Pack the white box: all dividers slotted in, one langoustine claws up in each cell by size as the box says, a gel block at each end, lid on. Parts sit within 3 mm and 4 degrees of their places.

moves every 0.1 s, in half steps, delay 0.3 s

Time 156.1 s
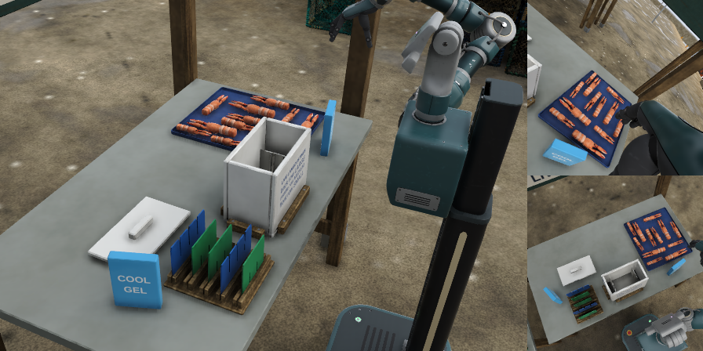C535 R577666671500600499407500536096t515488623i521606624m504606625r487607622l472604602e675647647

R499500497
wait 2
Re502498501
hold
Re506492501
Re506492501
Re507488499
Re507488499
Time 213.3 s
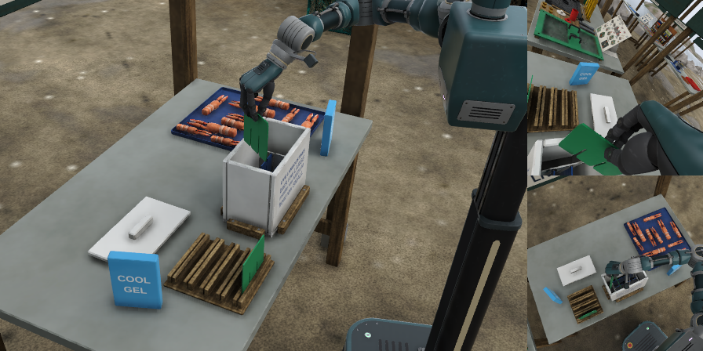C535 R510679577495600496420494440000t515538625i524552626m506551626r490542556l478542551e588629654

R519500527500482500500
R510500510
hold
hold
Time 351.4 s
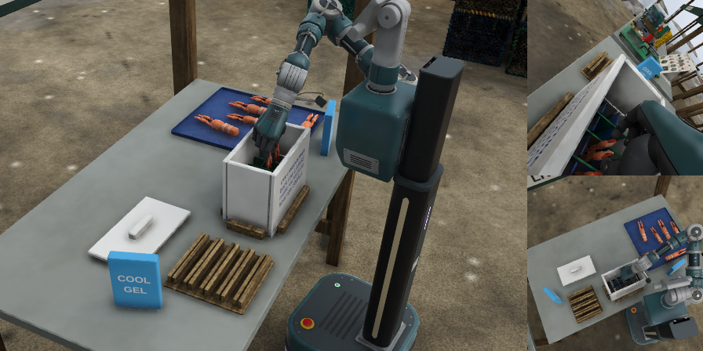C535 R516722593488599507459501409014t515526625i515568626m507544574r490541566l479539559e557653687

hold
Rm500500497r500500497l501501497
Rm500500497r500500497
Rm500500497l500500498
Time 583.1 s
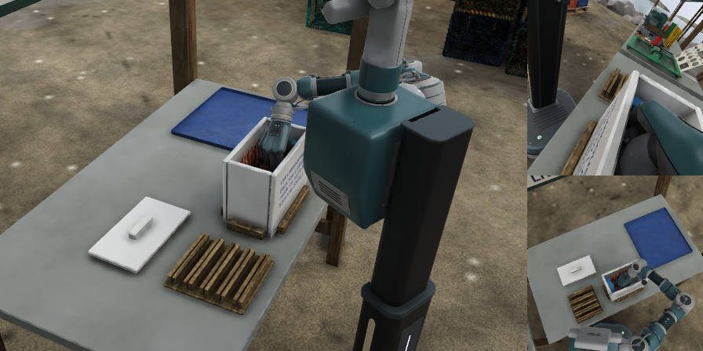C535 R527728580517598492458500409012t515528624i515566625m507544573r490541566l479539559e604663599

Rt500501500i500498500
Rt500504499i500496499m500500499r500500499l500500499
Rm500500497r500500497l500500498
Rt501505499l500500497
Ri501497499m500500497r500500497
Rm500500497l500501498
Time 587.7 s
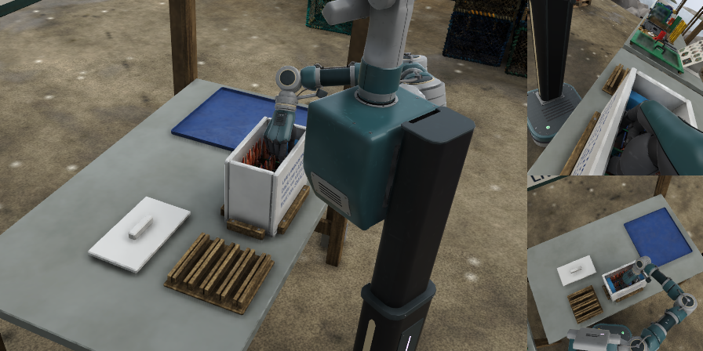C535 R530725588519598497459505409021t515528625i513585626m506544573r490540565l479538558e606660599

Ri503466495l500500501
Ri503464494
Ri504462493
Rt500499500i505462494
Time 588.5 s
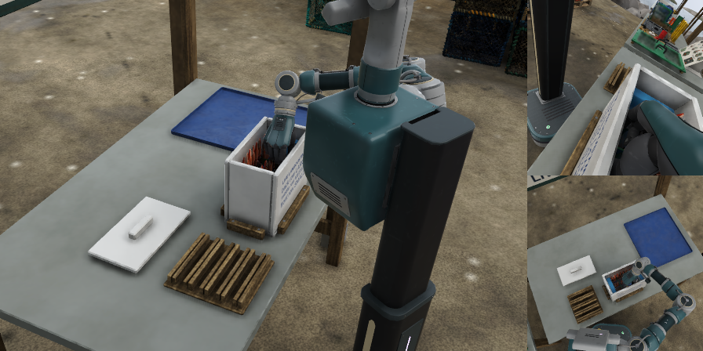C535 R530727587519598497459505409022t515527625i513583627m506544574r490541566l478539560e605661599

Ri505457488
Ri501460489
Rt499501499i506459488
Rt501500500i503479497
Rt500499500i500499500
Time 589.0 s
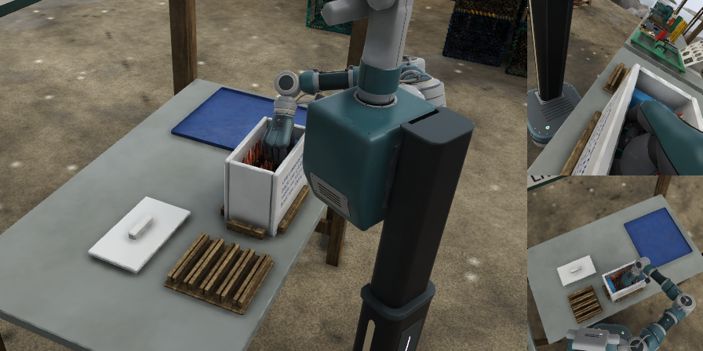C535 R530727587519598497459505409020t515527624i513581627m507544574r490541566l478539560e605661599

Rt500499500
Ri500499500
Rt500499501i500499501
Ri500499500
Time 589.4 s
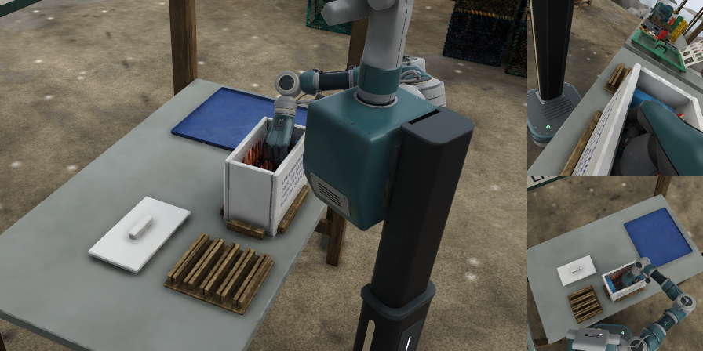C535 R530727588519598497459505409024t515528624i512588626m507544574r490541566l478539560e606661599

Ri499499500
Rt500498500i499499500
hold
Ri500499500
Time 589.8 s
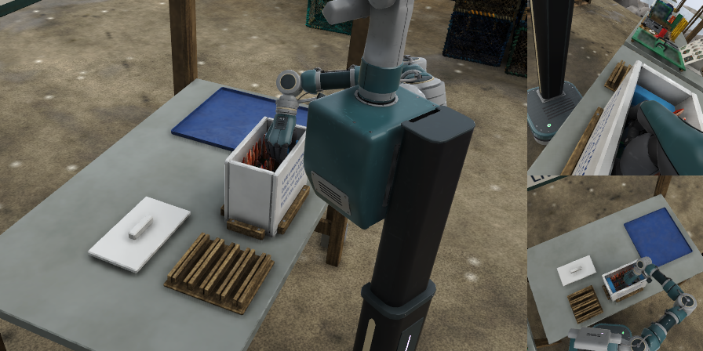C535 R531727589519598498459506409025t515530624i512596625m507544574r490541566l478539560e606660599

Ri500499500
Rt500498501
hold
hold
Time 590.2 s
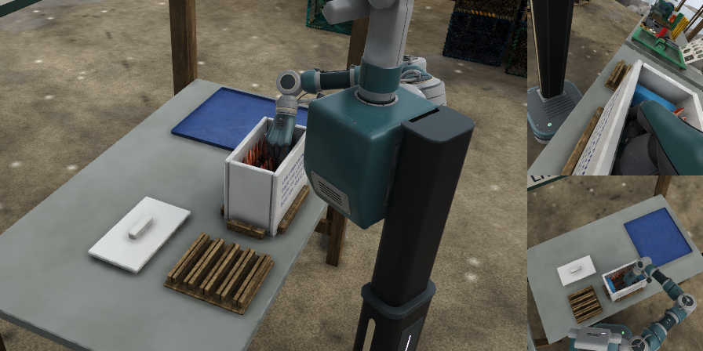C535 R531727590519598498459507409026t516530623i511598625m507544574r490541566l478539560e606660599

R502498497e501490503
R502486497e501490503
R499468497t500499500e505484503
R497454498
R497452498i501499501
R497464498
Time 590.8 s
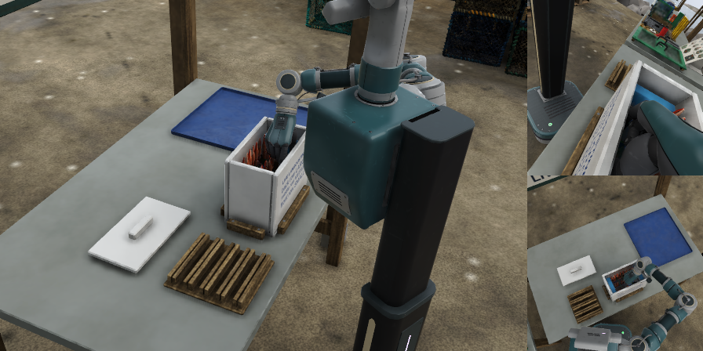C535 R531726590520598498459507409027t516529624i511598625m507544574r490541566l478539560e606658600

R497480498
Ri501500500
Ri501502500
Ri501502500
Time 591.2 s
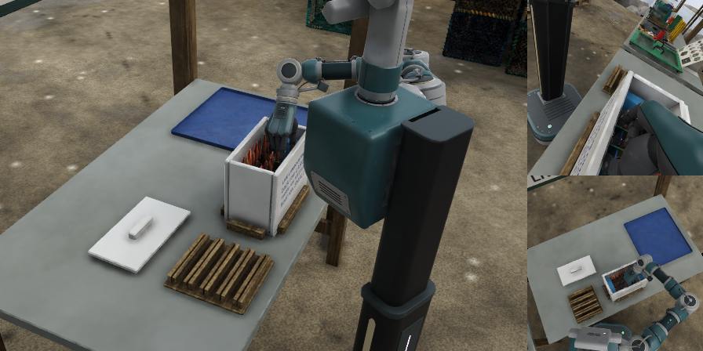C535 R531717590519598498458507409026t516529623i512597626m507544574r490541566l478539560e606656600

Ri501502500
R498494495t500497501i502495500
R497484494t499497501i501489500
R487468490
R471452486i500491499
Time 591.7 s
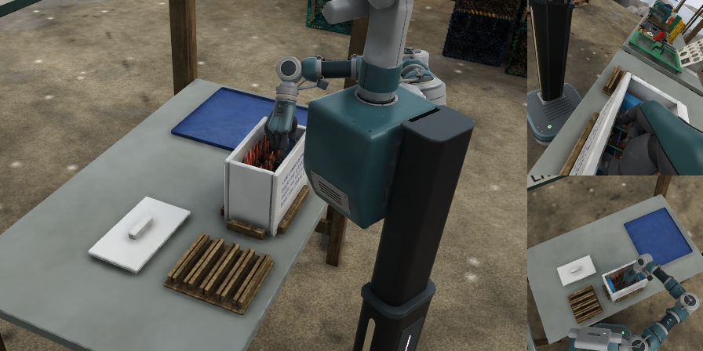C535 R530717590520598498459507409027t515528624i515595626m507544574r490541566l478539560e606656600

R450448479497500498500i500490500
R427458471491500495500i500488500
R417470468488500493500i500488500e412496506
R417478468488500493500i500488500
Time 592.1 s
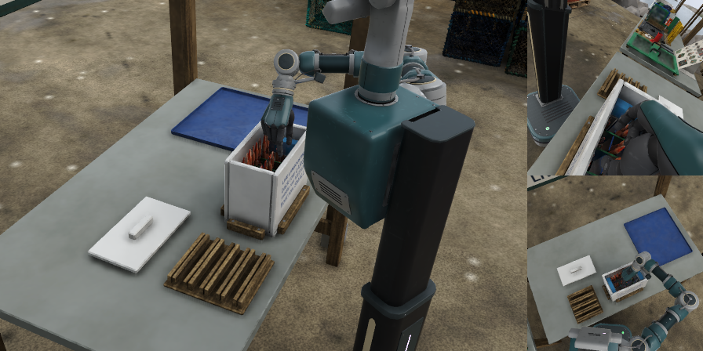C535 R525709588520598497458506409022t515526624i515583625m507544574r490541566l478539560e602654601

R434484475491500495500t501510498i501492499m500500499r500500499l501500499
R456490480495500497500t501500500i500498500m499500500r500499500l501500500
R476492489497500498500t500502499i500495499
Rt500495501i500499500m500500501
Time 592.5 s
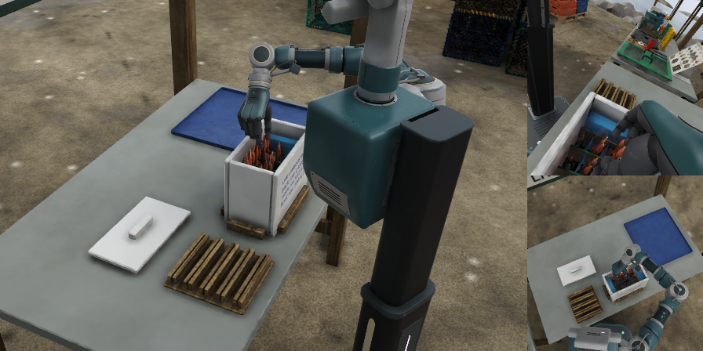C535 R509704582524596490459501409013t515528624i515569625m507544574r490541566l479539560e585653602

hold
hold
R508500498497502505500t500493500i500507500
R520500497491502511500t500488500i500512500r500501500
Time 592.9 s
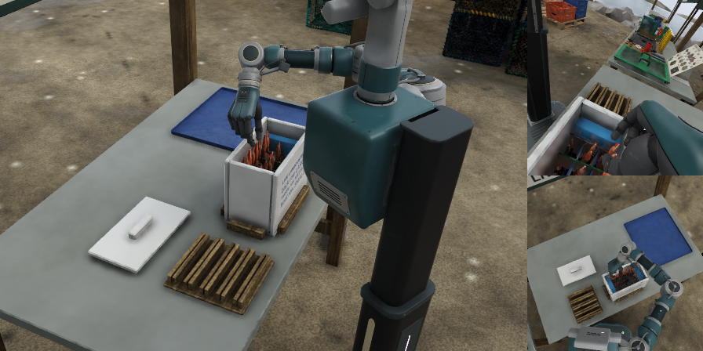C535 R506703581525596488459500409013t515527624i515567625m506544574r490540566l479539560e581654601

R538502501483502522500t500484500i500516500
R554504502475504532500t500483500i500517500
R564508501470504541500t500486500i500513500e607530489
R564512499468504541500e602532481
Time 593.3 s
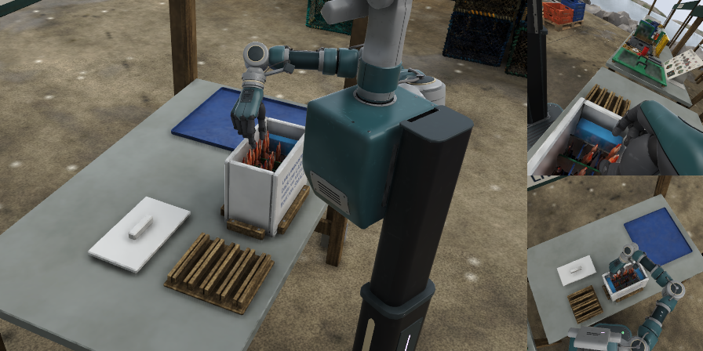C535 R510703580518597482458491410031t515516625i515579625m506544574r490540566l479539560e588656601

R550530501475504532500
R532548500482502520500
R513550498491500509500
R502540497
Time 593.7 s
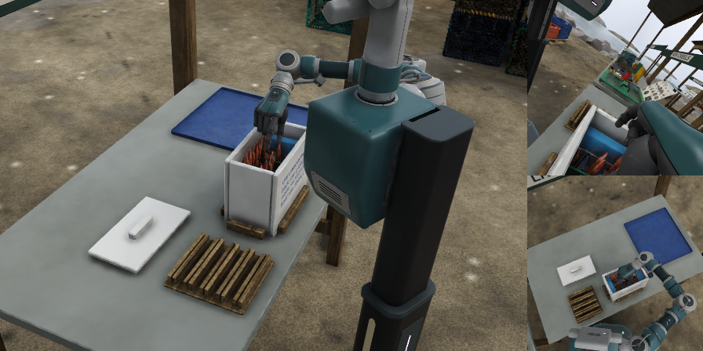C535 R521706581491592463462463416051t515502625i515592625m506544574r490540566l479539560e608662598

R499522497
hold
hold
hold
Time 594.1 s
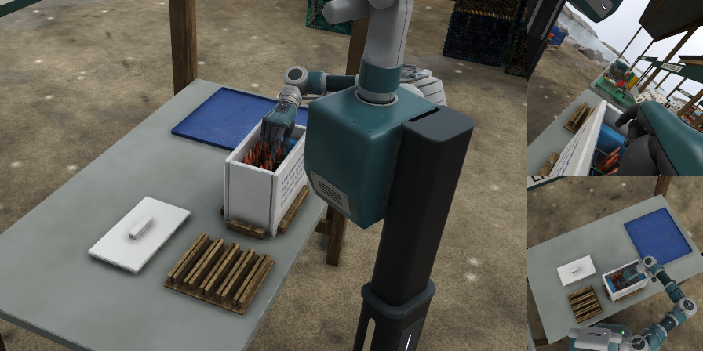C535 R522714580488590459463457417051t515501625i515592625m506544574r490540566l479539560e609667596

hold
R499514497
R500530496
R500546496
R500550496
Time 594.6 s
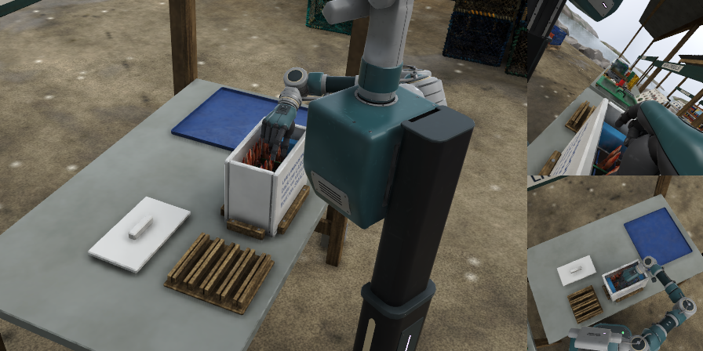C535 R523715580488590459463458417051t515501625i515592625m506544574r490540566l479539560e609667596

R500546496e491514495
R500530496
R498514495
R498504492
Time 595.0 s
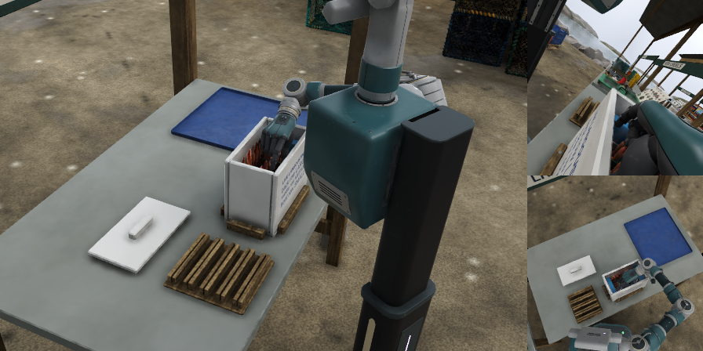C535 R523726580488590459463458417051t515501625i515592625m506544574r490540566l479539560e608671595

R496500491
R498498492
R498498492
hold
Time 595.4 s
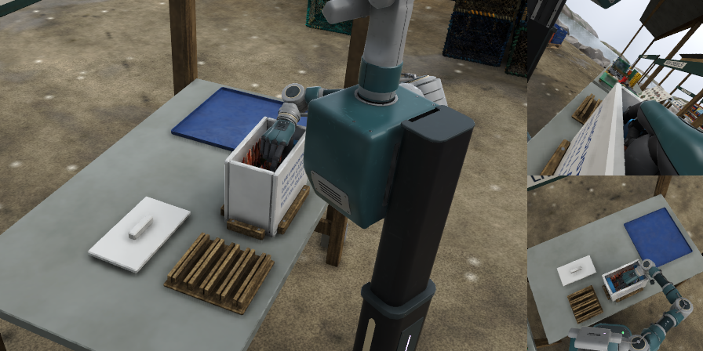C535 R522727579488590459463458417051t515501625i515592625m506544574r490540566l479539560e607672595

hold
R499500497
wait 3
R500486500
R503470504
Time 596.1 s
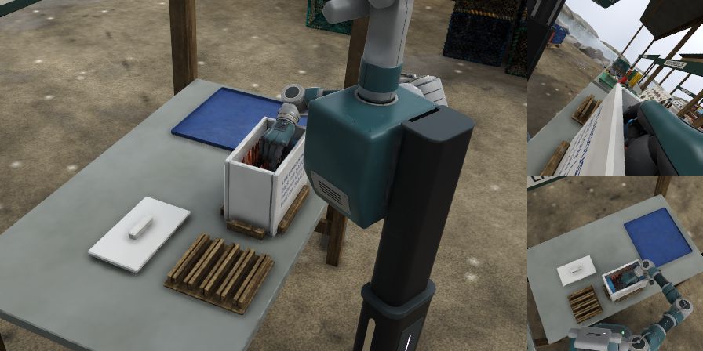C535 R522727579488591459463458417051t515501625i515592625m506544574r490540566l479539560e607672595

R503446504
R503428499
R498412499504498497500e508460514
R493410505507498492500e496458516
R475432520517496478500e458456522
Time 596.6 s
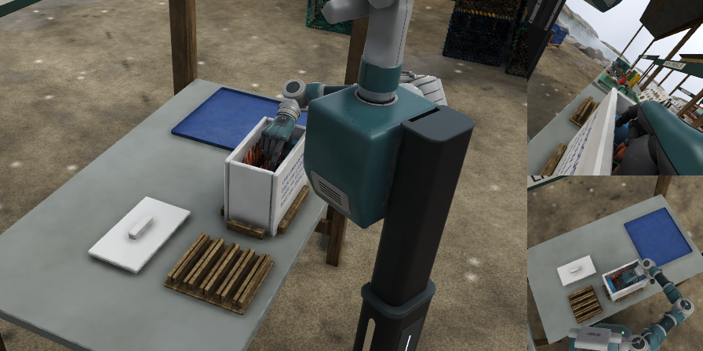C535 R522720580488591459463458417051t515501625i515592625m506544574r490540566l479539560e609668596

R459462532528496465500e425454524
R450484541535494458500
R453492538534496459500
R467496527525496468500
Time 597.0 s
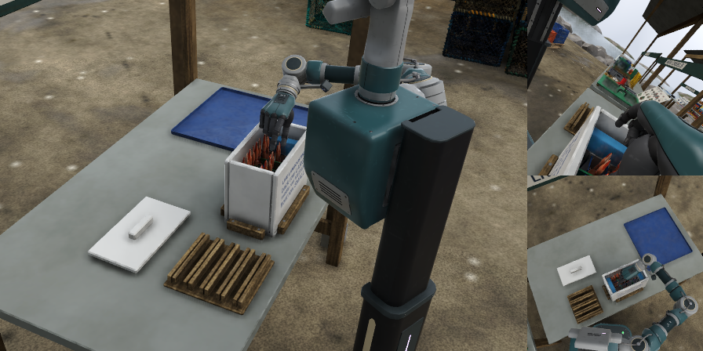C535 R520705583498594467461468413051t515501625i515592625m506544574r490540566l479539560e602659600

R480496516516498479500
R492498507
R497498501504500497500
hold
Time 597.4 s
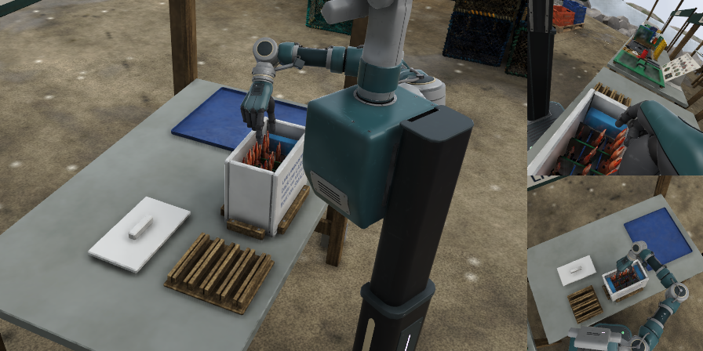C535 R512703591523596486460496409051t515501625i515592625m506544574r490540566l479539560e586653602

hold
hold
hold
R504498500502508501500t500502500i500496500
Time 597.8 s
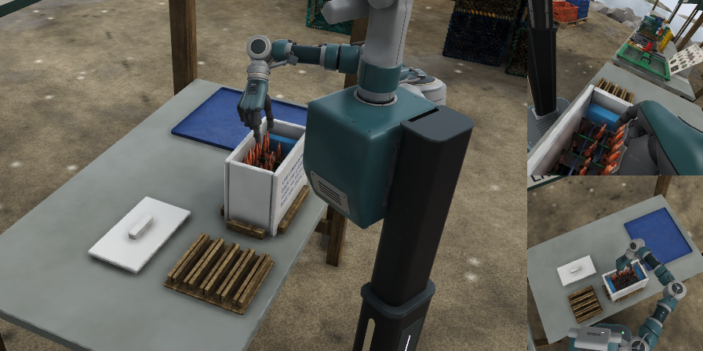C535 R512703592525596488459500409051t515501625i515592625m506544574r490540566l479539560e585653602

R509496505504518505500t500504500
R516494513506536510500t500504500
R521492521508552514500t500506500i500492500m500500499r500500499l500500499
R525490525512562516500t500501500i500499500m500499500r500499500l499500500e604490494
R525490525514566517500l500500501e608486487
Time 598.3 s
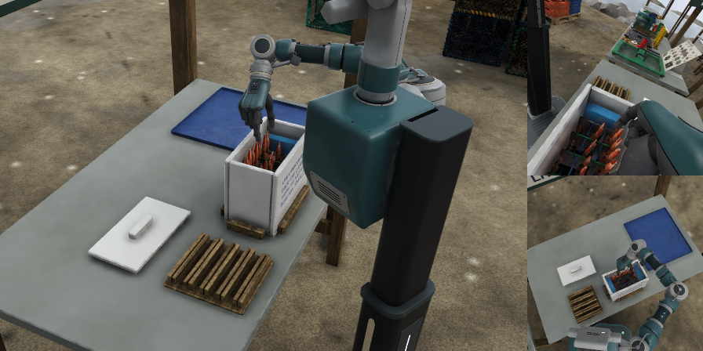C535 R513703593520597488449500414046t515505625i515588625m506544574r490540566l479539560e591653602

R524492523515566515500t500499500l500500501e602486481
R524494523516566511500e595484477
R523496524518566508500m500501500r500501500
R523498524519568506500
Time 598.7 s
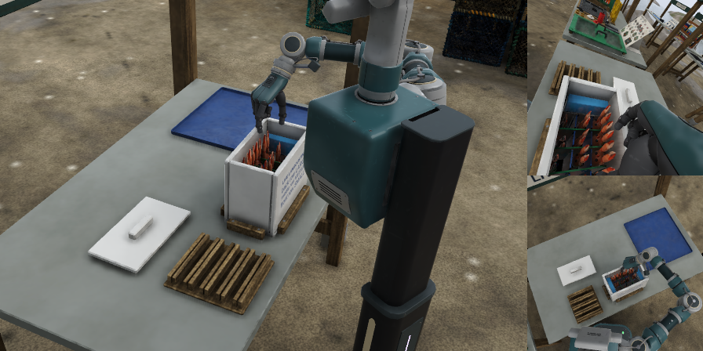C535 R518701599505599491417499445044t515506625i515587625m506543574r490540566l479539560e613651600

R521504523519568506500
R521508523520568505500
R520510522522568501500
R520510522522566498500
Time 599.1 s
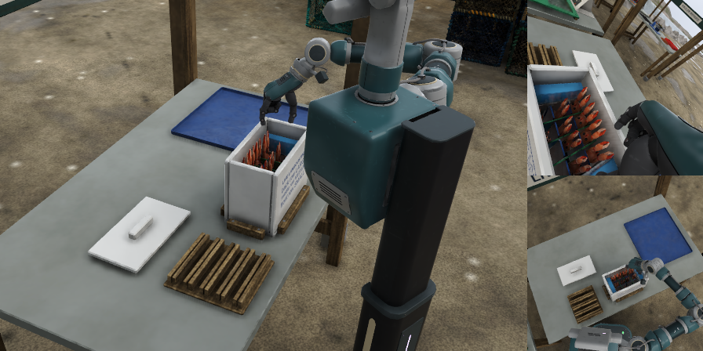C535 R522701605499600504401499488044t515506625i515587625m506544574r490540566l478539560e627647595

R517510523521564496500
R514508524519562495500
R511504518514548496500
R508502511509532496500
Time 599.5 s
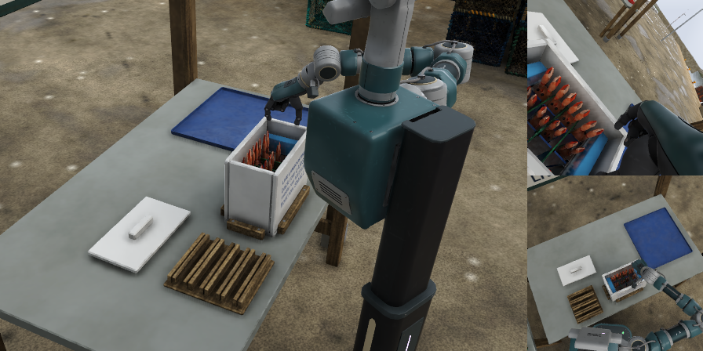C535 R527703610504598518405498532044t515506625i515587625m506544574r490540566l478539560e630648594

hold
hold
R499500497
hold
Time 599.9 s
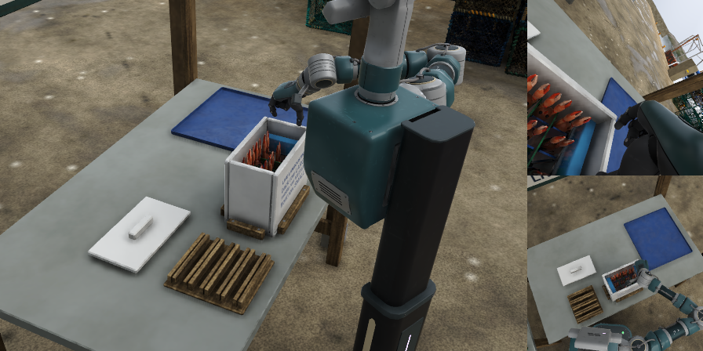C535 R528704614512597523416497554044t515506625i515587625m506544574r490540566l478539560e627650595

hold
R497504496499498497500
R494508494497492494500
R490516492495486488500
R486522492493480484500
R486534492493482484500e476502510
